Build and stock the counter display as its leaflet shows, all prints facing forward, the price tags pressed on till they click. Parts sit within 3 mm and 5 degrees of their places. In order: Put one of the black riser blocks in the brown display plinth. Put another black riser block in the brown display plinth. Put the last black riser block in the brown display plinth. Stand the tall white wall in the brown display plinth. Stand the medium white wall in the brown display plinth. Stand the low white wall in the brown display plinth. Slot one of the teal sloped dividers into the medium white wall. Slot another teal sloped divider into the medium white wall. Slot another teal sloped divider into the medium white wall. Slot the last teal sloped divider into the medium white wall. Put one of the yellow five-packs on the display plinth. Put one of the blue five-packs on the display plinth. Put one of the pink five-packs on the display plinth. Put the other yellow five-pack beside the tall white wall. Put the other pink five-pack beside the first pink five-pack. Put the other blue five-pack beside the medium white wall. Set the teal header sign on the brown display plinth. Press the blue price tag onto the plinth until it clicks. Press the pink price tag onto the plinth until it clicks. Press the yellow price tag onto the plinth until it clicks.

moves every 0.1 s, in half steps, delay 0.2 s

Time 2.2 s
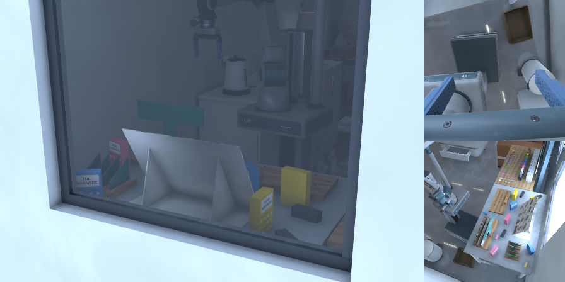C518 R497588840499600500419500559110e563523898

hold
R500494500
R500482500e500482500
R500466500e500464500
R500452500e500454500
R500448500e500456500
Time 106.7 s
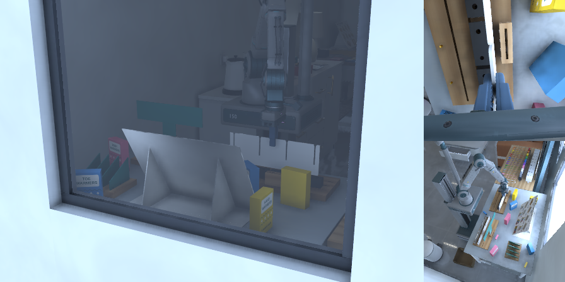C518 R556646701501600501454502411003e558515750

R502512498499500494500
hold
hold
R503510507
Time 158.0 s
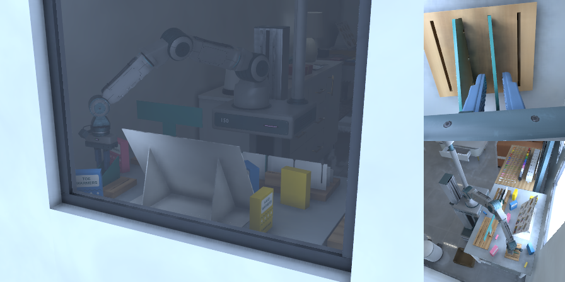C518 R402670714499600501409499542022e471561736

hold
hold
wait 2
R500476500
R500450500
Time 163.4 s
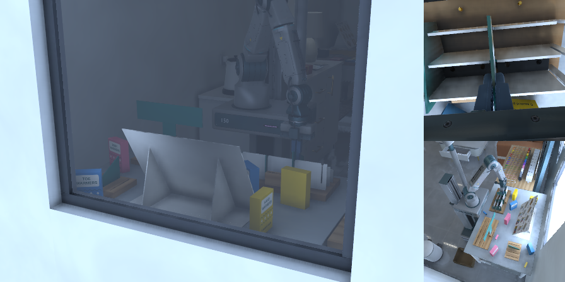C518 R576659699499600499589500453003e555521728

R498524500
R498516500
hold
R500500502
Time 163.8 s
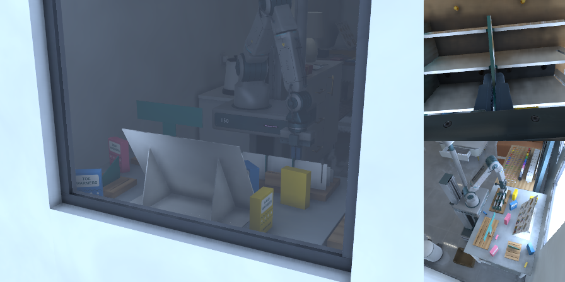C518 R576665699500600499589500454003e558524725

hold
R500500502500500500512
hold
hold
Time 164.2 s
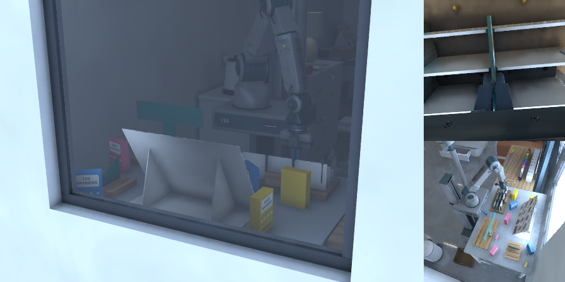C518 R576666699500600499589500453003e558525724

hold
hold
hold
R500476500
R498450500
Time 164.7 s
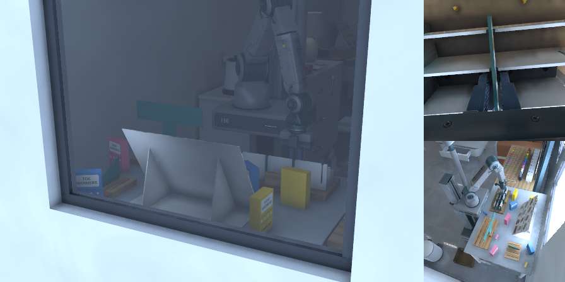C518 R576666699500600499589500453015e558525724

R494426499500502500500
R484416501500506498500e459446557
R453418502500522498500e451446565
R419428505500540500507
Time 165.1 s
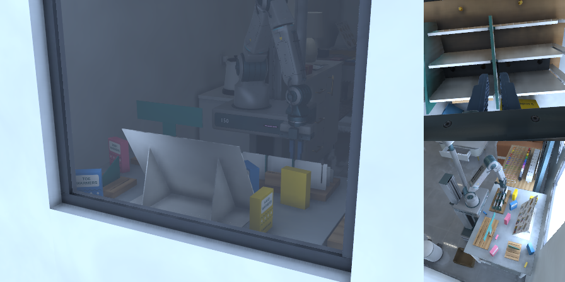C518 R575657699500600499588500453015e553519730

R392452507502552500500
R377476508502560500500
R374496507500564500500
R374504507500568500500
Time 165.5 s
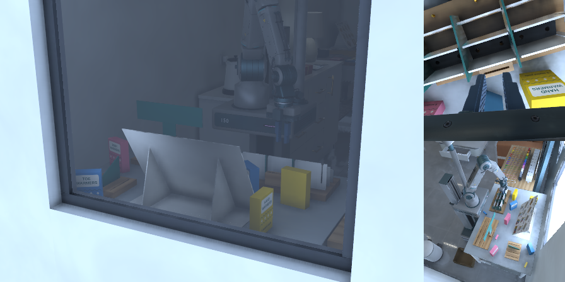C518 R560642700500600499573499432022e542508743

R373510509502572500500
R373512509502574500500
R376514508500576500500
R378514506500578502500
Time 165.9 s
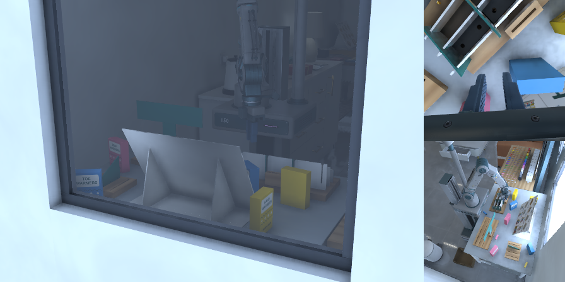C518 R533642702500600499532499405022e532507746

R380514507500578502500
R382512507500578500500
R381512509500576500500e460520485
R379512509502576500500
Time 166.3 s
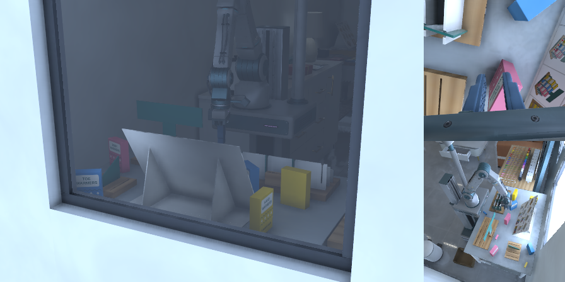C518 R506645703500600499475499403022e522510745

R382512507502578502500
R378514506500578502500
R376514508500576502500
R373514509500576500500
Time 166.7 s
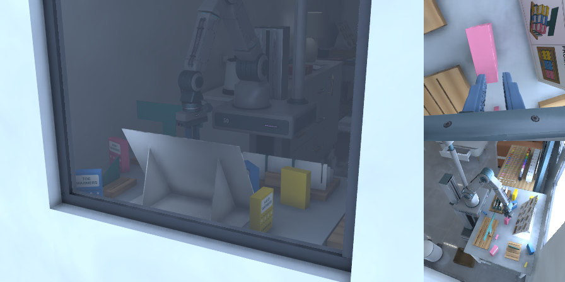C518 R481647705500600500426500432022e513515742

R374514507500574500500
R374514507500570502500
R374516507500566502500
R376516508500562502500
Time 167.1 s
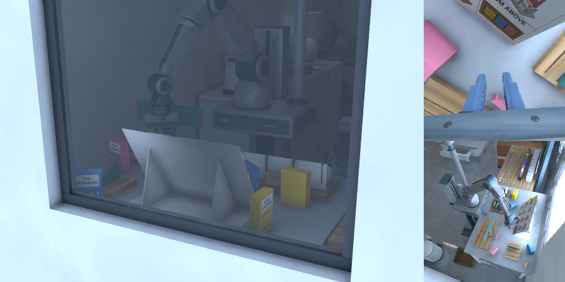C518 R454650707500600500402500483022e501524738

R376520508500556502500e443570481
R380522505500548502500e442576485
R403526504498532500500e446572494
R429528505498516500500
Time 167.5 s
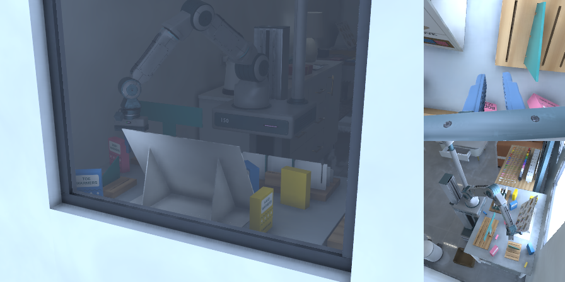C518 R427654709499600500404499528022e489537734

R463518502
hold
hold
R500498500
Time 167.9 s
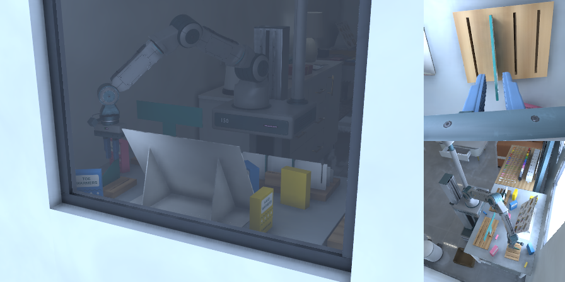C518 R411659710500600500410500543022e480550733

R500504500
R500528500
R502552500
R502554500
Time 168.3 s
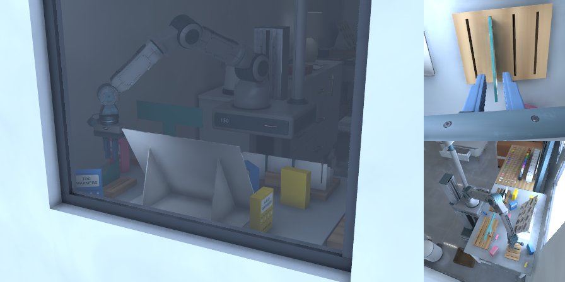C518 R411659710499600500410500543022e480550733

R500540502502500502500
R502520502
hold
R500500500
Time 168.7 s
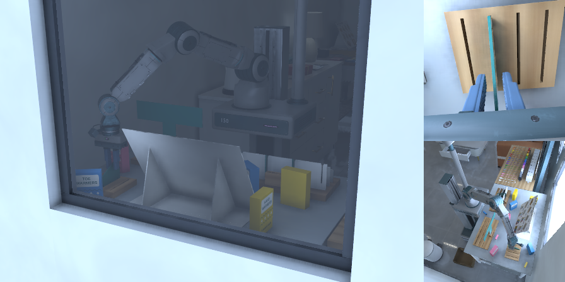C518 R411669710499600500410499543022e478556732

R500500500498500500478
hold
hold
hold
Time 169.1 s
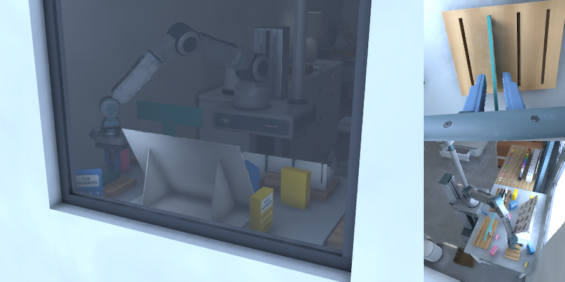C518 R411670710498600500410499543010e477556732

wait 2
R500476500
R500450500500498500500
R504420499500494500500
R511404498500488500500
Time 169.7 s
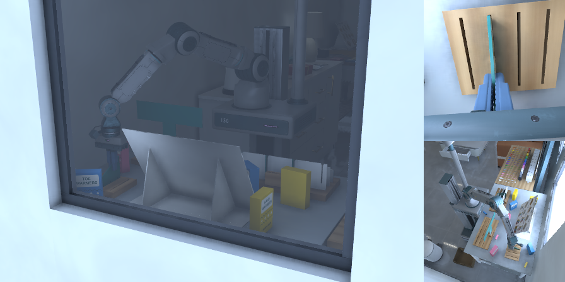C518 R411668710499600500410499543003e478555732

R525390497502474500500
R544386495502462500500
R568396490500456498500
R590414489500452498500e571416524
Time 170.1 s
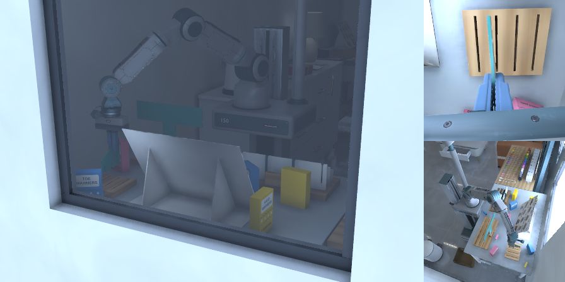C518 R414649709498600500406498533003e484541736

R609440487500448498500e575424520
R622462486500444500500
R627484482500440498500
R628496485502438498500
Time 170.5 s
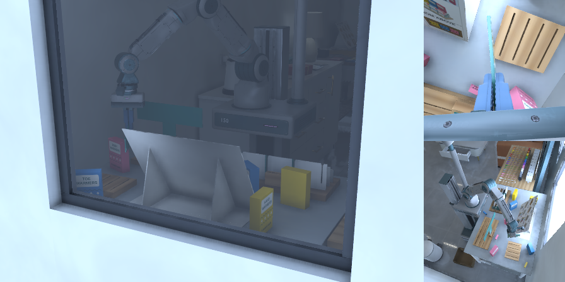C518 R432630707498600499400498499003e498523741

R628502485502436498500
R631504483500436500500
R628506485498434500500
R628506485500432498500
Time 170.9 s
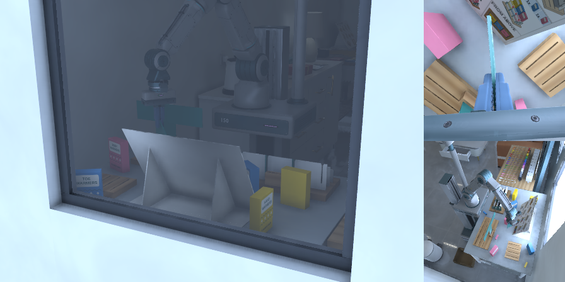C518 R459629704499600500411499455003e511513746

R628504485500432498500
R628504485500432500500
R628506485500432500500
R628506485500432498500
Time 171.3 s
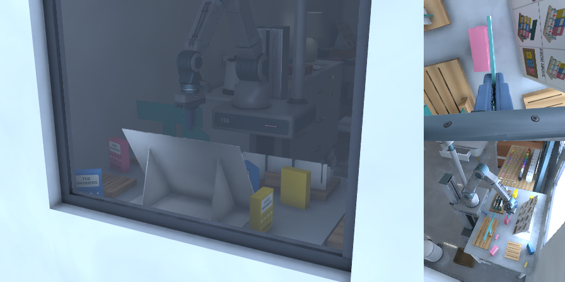C518 R486630700499600499443499418003e521507751

R626506484500432498500
R626506486500434498500e540496494
R628506485500434498500
R628506485498436500500
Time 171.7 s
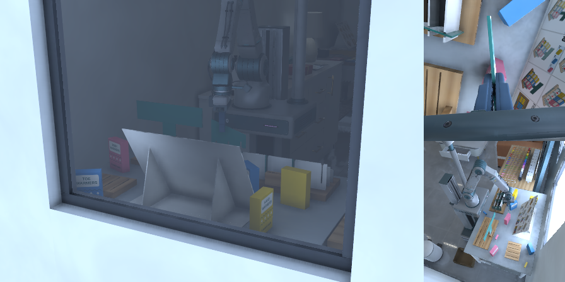C518 R514631697500600499491499400003e529505752

R626506484498438500500
R626506484500440498500
R628506485500442498500
R628506485500444500500
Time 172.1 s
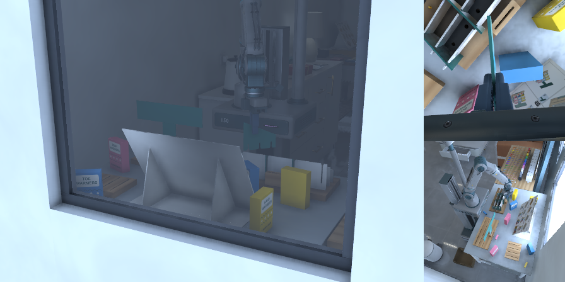C518 R541633693500600499538499407003e537506749

R628506485498448500500
R626508486500452498500
R623510488500456498500
R619514487500462500500e555528465
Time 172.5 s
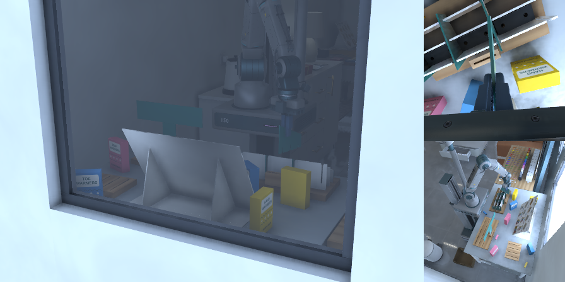C518 R569634690500600499572499431003e545509743

R600520491500476500500e554528469
R573522493500488500500
R536516495
R511504498
